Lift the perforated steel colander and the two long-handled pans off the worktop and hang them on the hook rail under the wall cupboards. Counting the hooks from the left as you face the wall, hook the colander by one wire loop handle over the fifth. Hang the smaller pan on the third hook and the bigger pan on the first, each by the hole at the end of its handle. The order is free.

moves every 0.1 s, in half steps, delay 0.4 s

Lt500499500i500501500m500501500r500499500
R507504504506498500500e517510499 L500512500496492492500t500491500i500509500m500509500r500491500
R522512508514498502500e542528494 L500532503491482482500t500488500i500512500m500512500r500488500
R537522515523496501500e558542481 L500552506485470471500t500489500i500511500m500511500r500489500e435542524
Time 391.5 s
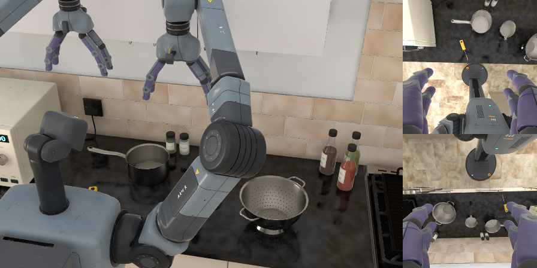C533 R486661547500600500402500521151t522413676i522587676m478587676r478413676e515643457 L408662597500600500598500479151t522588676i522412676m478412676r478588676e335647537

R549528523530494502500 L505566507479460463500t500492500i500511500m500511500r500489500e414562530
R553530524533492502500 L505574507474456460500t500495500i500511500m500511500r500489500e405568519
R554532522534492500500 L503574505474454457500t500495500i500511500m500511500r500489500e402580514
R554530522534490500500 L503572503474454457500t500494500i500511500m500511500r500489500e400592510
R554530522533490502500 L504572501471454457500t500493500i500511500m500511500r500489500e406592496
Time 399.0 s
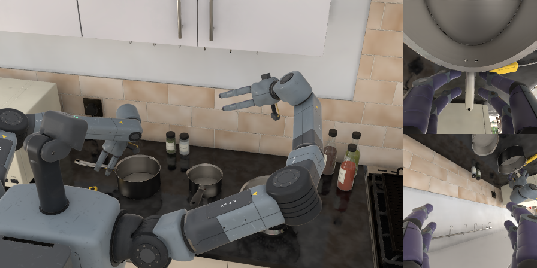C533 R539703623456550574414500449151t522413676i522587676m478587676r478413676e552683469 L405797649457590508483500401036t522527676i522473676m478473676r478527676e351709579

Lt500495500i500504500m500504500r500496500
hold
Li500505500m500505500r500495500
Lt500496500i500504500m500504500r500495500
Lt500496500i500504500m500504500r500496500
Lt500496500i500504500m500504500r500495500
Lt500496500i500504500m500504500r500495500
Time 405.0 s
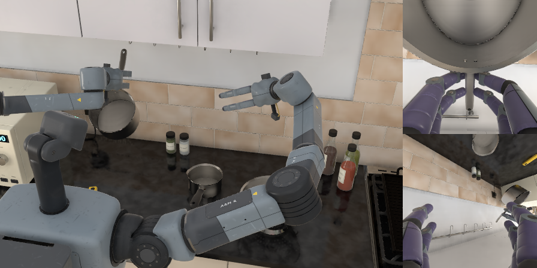C533 R539704623456551574414500449151t522413676i522587676m478587676r478413676e552683469 L424715681518545588402501520000t522511674i522494674m478484674r478517674e320686565

L498496496497500500500
hold
hold
hold
hold
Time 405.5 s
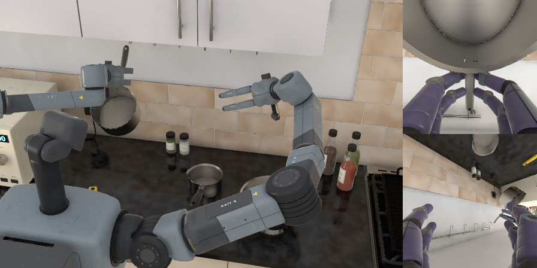C533 R539703623456550575414500449151t522413676i522587676m478587676r478413676e552683469 L424714683519544588402500521000t522510674i522494674m478484674r478517674e321686565

L498498496496500502500
hold
hold
L501474498496500502500
L501452498494500500500
L504444498492500501500
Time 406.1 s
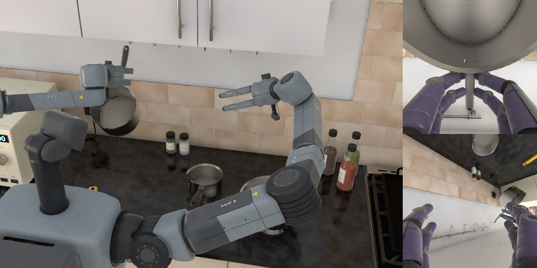C533 R539703623456551574414500449151t522413676i522587676m478587676r478413676e552683469 L424714683519545587402500521000t522510674i522494674m478484674r478517674e321686565

L503454503
L505466510e518482500
L504486517496498502500m501530485r501471486e519490503
L503498521e519496506
L503500521e516500506
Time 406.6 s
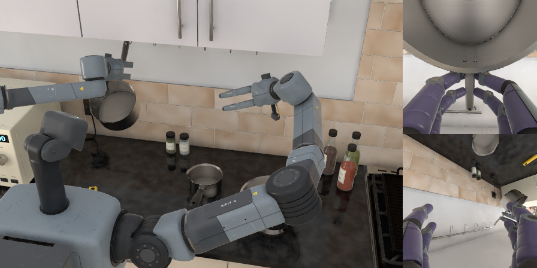C533 R539703623456550574414500449151t522413676i522587676m478587676r478413676e552683469 L425706683519548586402500521000t522510674i522494674m478484674r478517674e324682565

L502504513e509504505
L500508503e502504501
L498510499e498502499
L498510496e496504499
L500510497e497504500
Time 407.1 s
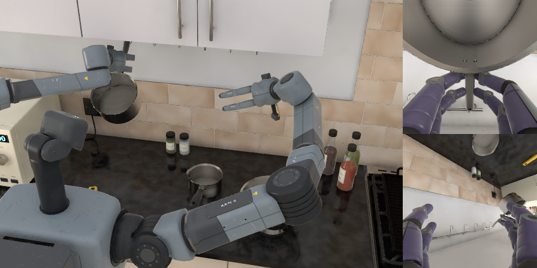C533 R539704623456551574414500449151t522413676i522587676m478587676r478413676e552683469 L426704689518549585402500521000t522510674i522494674m478484674r478517674e328682566

L500512500e500502500
L499512502e502502501
L500510500e500502500
Li501523488m501529486r501470486
L500498497
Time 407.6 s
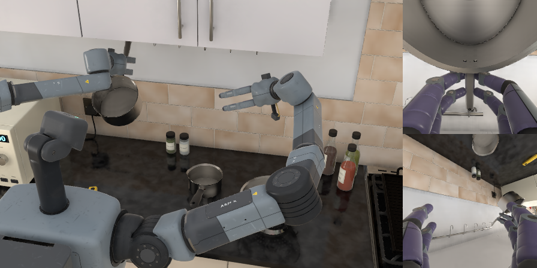C533 R539703623456551574414500449151t522413676i522587676m478587676r478413676e552683469 L426708689518548586402500521000t522510674i522494674m478484674r478517674e328683567

L500496497
hold
L498498499500500500500
L500510506510500498500
L501522514519500496500
